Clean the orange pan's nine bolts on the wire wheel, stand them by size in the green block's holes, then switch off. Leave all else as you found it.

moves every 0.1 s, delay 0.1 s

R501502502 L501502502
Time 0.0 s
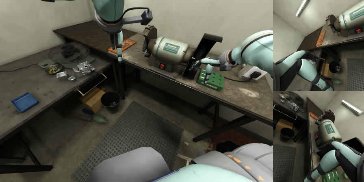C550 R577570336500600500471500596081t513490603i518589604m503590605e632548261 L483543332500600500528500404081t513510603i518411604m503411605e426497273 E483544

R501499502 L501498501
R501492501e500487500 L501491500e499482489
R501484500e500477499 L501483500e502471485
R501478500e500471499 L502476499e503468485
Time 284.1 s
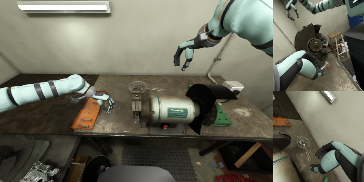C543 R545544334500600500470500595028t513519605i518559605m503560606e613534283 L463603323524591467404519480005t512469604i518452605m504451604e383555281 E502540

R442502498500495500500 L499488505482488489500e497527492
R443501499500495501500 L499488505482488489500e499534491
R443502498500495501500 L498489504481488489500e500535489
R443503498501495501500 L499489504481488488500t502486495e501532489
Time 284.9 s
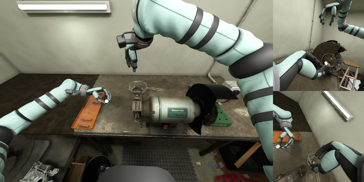C543 R495546333501600500457501590028t513519605i518559605m503560606e575528302 L463591327567547443428523435005t512469604i518452605m504451604e384582273 E502540

R466515495 L500489503481488488500e499514487
R470518494501501501500 L501490503482488489500e500515486
R472519494 L501490502483489490500e502516487
R472518494500502501500 L501491501485491491500e503515488
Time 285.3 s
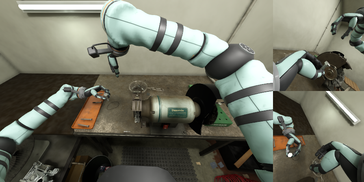C543 R478552332501600500457500590028t513519605i518559605m503560606e560530304 L463585329583518447445512418005t512469604i518452605m504451604e385591267 E502540

R475517494 L501494501490494494500e503511492
R479514495 L500497501494496496500e501505495
R486510497501501500500 L501499499497498498500
R492507497
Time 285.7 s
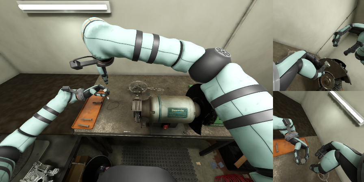C543 R466559330500600500459500591028t513519605i518559605m503560606e550533304 L463581330589501454454503411005t512469604i518452605m504451604e387597263 E502540

R497503498 Lt503485495
R500501499
hold
hold
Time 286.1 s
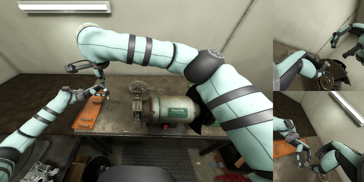C543 R464560330500600501460500591028t513519605i518559605m503560606e547533304 L463581330589500455455502411005t513469604i518452605m504451604e386597262 E502540

hold
hold
R502500499 L502500500
hold
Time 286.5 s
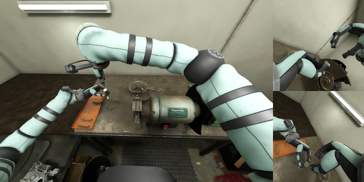C543 R464560330500600501460500591028t513519605i518559605m503560606e547533304 L463581330589500455455502411005t513469604i518452605m504451604e386597262 E502540

hold
R502501498
hold
hold
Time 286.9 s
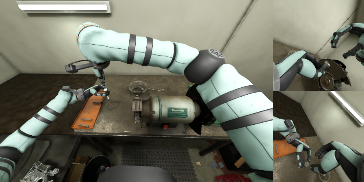C543 R464560329500600501460500591028t513519605i518559605m503560606e547533304 L463581331589500455455502411005t513469604i518452605m504451604e387597263 E502540

hold
hold
hold
hold
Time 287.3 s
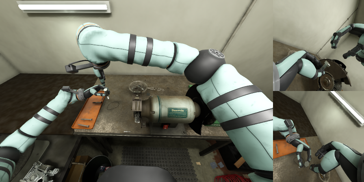C543 R464560329500600501460500591028t513519605i518559605m503560606e548533304 L463581331589500455455502411005t513469604i518452605m504451604e387597263 E502540

hold
hold
hold
hold
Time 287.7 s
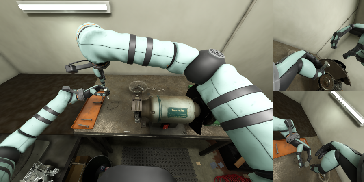C543 R464560329500600501460500591028t513519605i518559605m503560606e548533304 L463581331589500455455502411005t513469604i518452605m504451604e387597263 E502540

hold
hold
hold
hold
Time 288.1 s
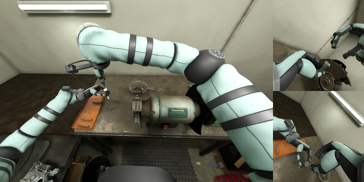C543 R464560329500600501460500591028t513519605i518559605m503560606e548533304 L463581331589500455455502411005t513469604i518452605m504451604e387597263 E502540

hold
hold
hold
hold
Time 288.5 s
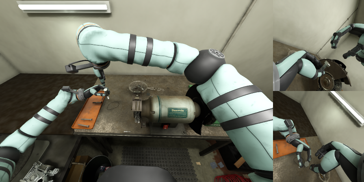C543 R464560329500600501460500591028t513519605i518559605m503560606e548533304 L463581331589500455455502411005t513469604i518452605m504451604e387597263 E502540

hold
hold
hold
hold
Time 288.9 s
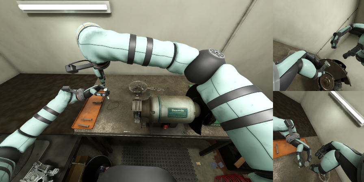C543 R464560329500600501460500591028t513519605i518559605m503560606e548533304 L463581331589500455455502411005t513469604i518452605m504451604e387597263 E502540

hold
hold
hold
hold
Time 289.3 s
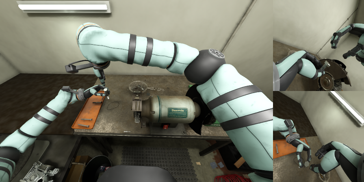C543 R464560329500600501460500591028t513519605i518559605m503560606e548533304 L463581331589500455455502411005t513469604i518452605m504451604e387597263 E502540

hold
hold
hold
hold
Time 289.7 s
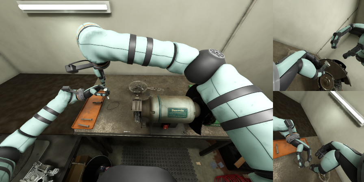C543 R464560329500600501460500591028t513519605i518559605m503560606e548533304 L463581331589500455455502411005t513469604i518452605m504451604e387597263 E502540

hold
hold
hold
hold
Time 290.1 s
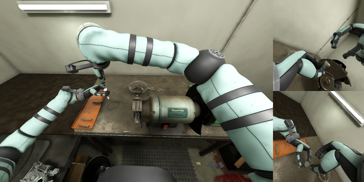C543 R464560329500600501460500591028t513519605i518559605m503560606e548533304 L463581331589500455455502411005t513469604i518452605m504451604e387597263 E502540

hold
hold
hold
hold
